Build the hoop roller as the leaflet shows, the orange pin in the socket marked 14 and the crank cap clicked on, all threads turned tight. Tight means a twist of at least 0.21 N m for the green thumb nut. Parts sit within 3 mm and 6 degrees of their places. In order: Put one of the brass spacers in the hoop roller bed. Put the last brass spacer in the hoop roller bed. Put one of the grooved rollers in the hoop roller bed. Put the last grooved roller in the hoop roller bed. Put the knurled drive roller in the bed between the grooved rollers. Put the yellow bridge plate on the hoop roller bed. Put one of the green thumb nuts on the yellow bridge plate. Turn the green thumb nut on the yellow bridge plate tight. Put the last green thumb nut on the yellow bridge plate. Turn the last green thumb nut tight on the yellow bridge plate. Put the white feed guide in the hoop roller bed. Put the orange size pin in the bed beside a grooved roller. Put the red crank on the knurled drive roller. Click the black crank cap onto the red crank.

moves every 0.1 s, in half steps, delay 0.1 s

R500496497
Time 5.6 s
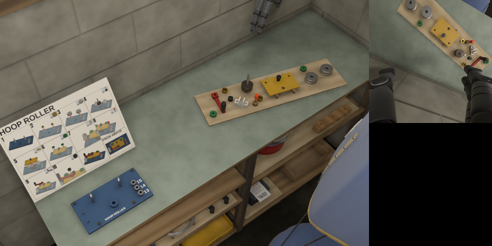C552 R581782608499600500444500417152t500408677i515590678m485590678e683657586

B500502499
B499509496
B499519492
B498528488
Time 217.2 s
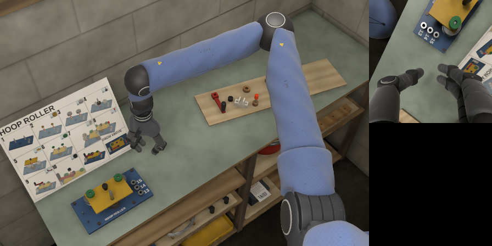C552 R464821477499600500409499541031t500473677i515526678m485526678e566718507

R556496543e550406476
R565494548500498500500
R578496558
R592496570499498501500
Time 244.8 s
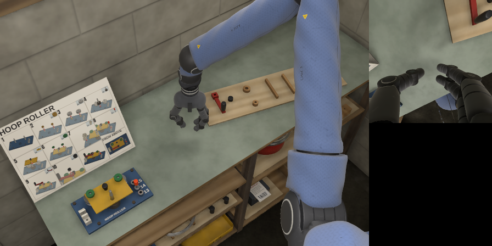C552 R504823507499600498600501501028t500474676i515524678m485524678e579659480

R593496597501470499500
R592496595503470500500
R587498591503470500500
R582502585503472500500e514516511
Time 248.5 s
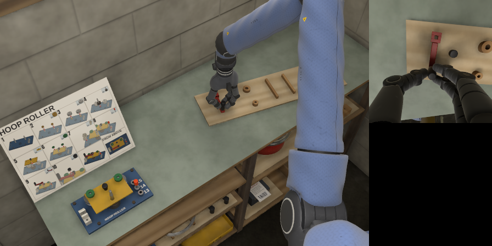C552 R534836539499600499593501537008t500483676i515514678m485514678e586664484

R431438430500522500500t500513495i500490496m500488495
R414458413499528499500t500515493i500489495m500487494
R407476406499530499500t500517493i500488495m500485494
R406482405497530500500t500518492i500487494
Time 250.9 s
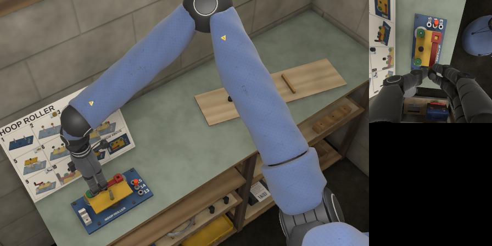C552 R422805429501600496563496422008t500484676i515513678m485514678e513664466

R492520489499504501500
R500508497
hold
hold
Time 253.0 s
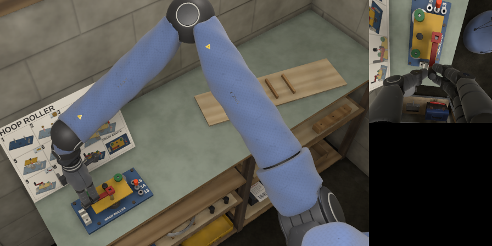C552 R417813424501600495565496424008t500484676i515513678m485514678e505671466

R503504500
R501514499
R501516499
R503512497
R503504497
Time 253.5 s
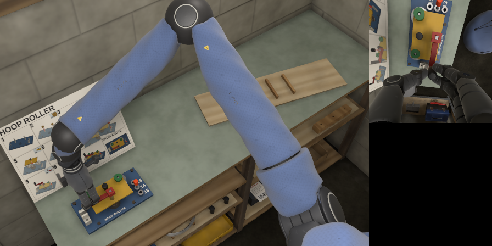C552 R417816424501600495565496424007t500484676i515513678m485514678e503673466

R503502497
hold
hold
hold
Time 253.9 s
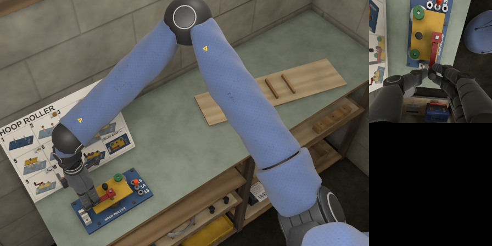C552 R417817424501600495565496424007t500484676i515513678m485514678e503673466

Rt500509497i500494498m500492497
R501494499t500499500i500499500m500499500
Rt500499500i500501500m500501500
R501494499t500498500i500503500m500503500
R503494497t500497500i500504500m500504500
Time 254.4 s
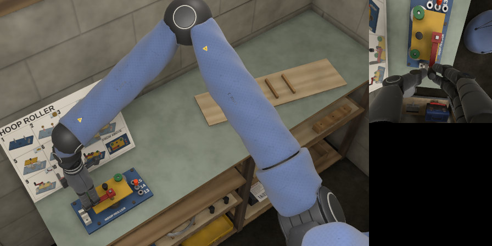C552 R417817424501600495565496424011t500481676i515514678m485515678e503673466

R503490497t500493500i500509500m500508500
R501478499t500493500m500508500
R506460503t500496500
R521432518t500499500i500502500m500502500
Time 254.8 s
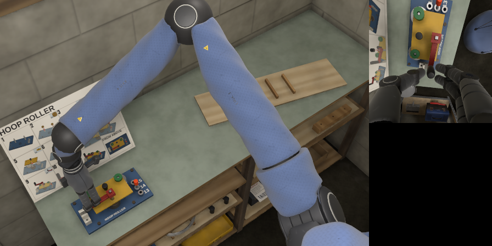C552 R417816424501600495565496424025t500475676i515522678m485523678e504672466

R542418540
R566444564m500499500
R583486584
R590514594501500499500
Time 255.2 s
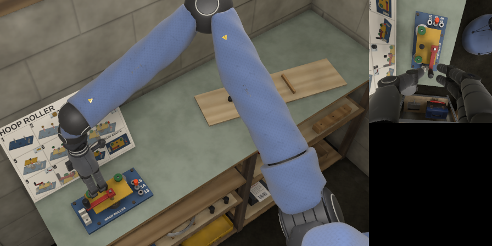C552 R425803432500600495565496424028t500474676i515524678m485525679e518667471

R592520595
R592520592
R590518588504498499500
R589518587e579512529
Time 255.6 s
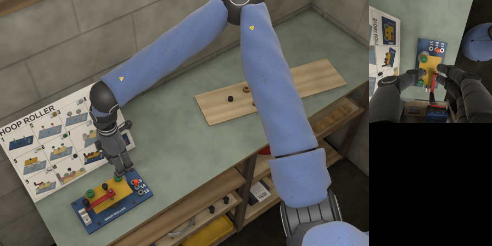C552 R443807452500600494565496424028t500474676i515524678m485524678e539673485

R584518585e571480503
R587516588e569472496
R592518592e576486503
R594518595503500500500e579500509
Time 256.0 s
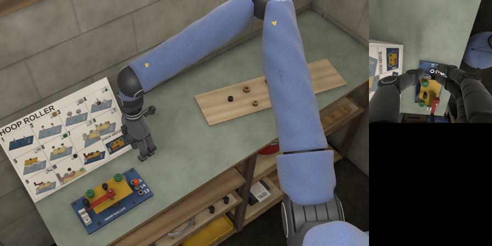C552 R460811470500600495566497425028t500474676i515524678m485524678e557672488

R594520598e574500506
R594518595504500499500
R592518592
R592518592
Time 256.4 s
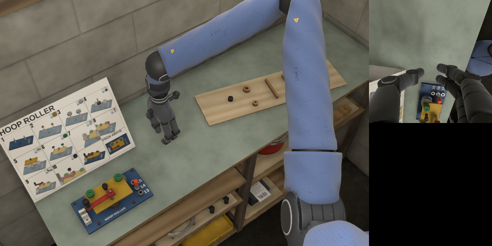C552 R479816490500600496566497425028t500474676i515524678m485524678e574671489

R593518594503500500500
R592518592
R593518594503500500500
R593518594
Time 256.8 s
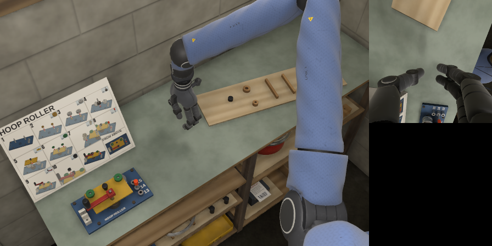C552 R498821510500600497566498425028t500474676i515524678m485524678e586669487

R592518592503500500500
R592518592
R592518592503500500500
R593518594506500500500
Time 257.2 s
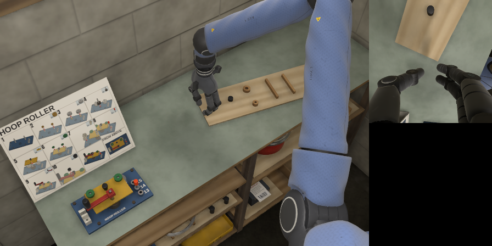C552 R517826530500600497566498425028t500474676i515524678m485524678e593668486

R592518592
R584520585
R577524578
R554528551
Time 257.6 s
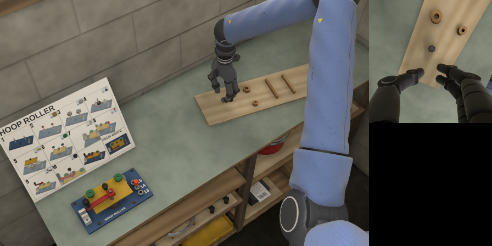C552 R536831549499600499566499425028t500474676i515524678m485524678e596670487

R528530526
R507520504
hold
R499498496
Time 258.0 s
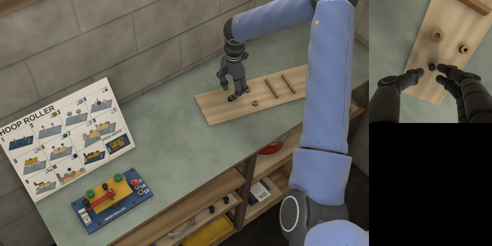C552 R543837557499600499566500425028t500474676i515524678m485524678e596674489

hold
hold
hold
R499498499
hold
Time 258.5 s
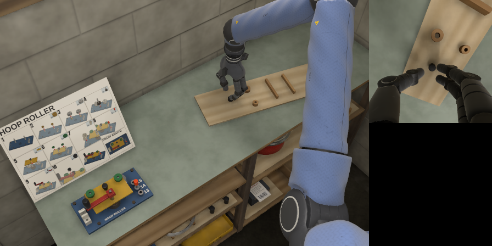C552 R543837557500600499566500425028t500474676i515524678m485524678e596675489

hold
R500516497500498500500
R501534496
R503540497500498500500
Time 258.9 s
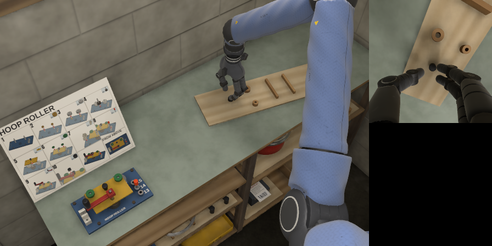C552 R542838556500600500567500425027t500474676i515524678m485524678e596675490

R503528500
R503512497
R501500496501500501500
hold
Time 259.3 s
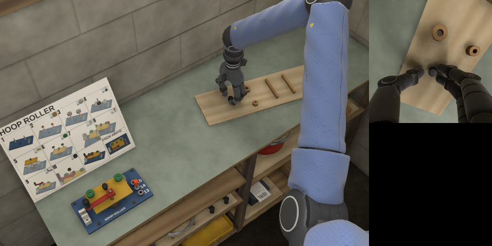C552 R543845556500600499567500426027t500474676i515524678m485524678e595679492

hold
Rt500504500i500496500m500495500
Rt500505500i500495500m500494500
Ri500495500m500494499
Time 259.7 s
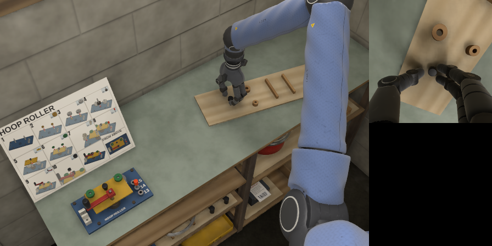C552 R543845556499600500567500426026t500475676i515523678m485523679e595679492

Rt500505500i500495500m500494499
Rt500505500i500495500m500494500
Rt500505500i500495500
Rt500499500i500495500m500495500
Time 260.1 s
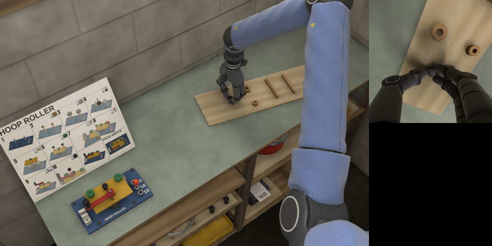C552 R543845556499600500567500426013t500481676i515517678m485516678e595679492

R501498499t500502499i500498499m500498499
Rt500507497i500495498m500496498
Rt500513495i500493497m500494497
R501494499i500492497m500493497
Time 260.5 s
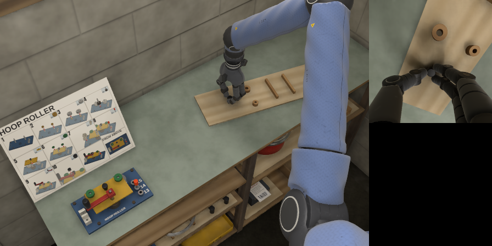C552 R543845556499600500567500426010t500481676i515515678m485513678e595679492

R500476497m500493497
R493456490i500491496
R472438466500496500500
R448432439500490500500
